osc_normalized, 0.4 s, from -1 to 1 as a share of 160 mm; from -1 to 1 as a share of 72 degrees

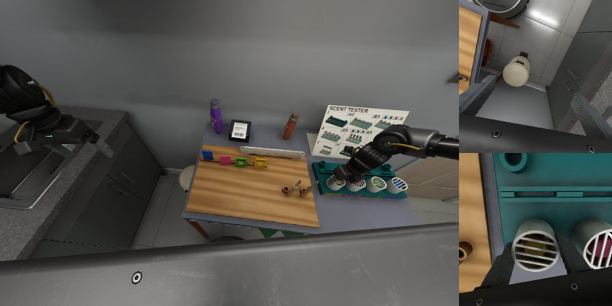R 379 -515 71, 0 0 -100, 10 -100 0, 57. L 415 395 337, 0 0 -100, 4 100 0, 110. Base. Camera 122 -5 713, 57 -4 -82, -8 -100 0

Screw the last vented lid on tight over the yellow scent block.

[0.000, 0.000, -0.013, 0.000, 0.000, -0.343, 0.14, 0.000, 0.000, 0.000, 0.000, 0.000, 0.000, -1.00, 0.000, 0.000, 0.000]
